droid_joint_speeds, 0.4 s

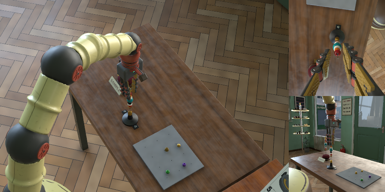R joints -5 21 23 85 0 51 -71, 643 58 209, -1 0 -100, -97 23 1, 29. Torso joints 264. Camera -192 -575 1602, 49 33 -81, 58 -82 2

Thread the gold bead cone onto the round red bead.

[0.13, -0.04, 0.04, 0.07, 0.00, -0.07, -0.36, 0.78, 0.000]
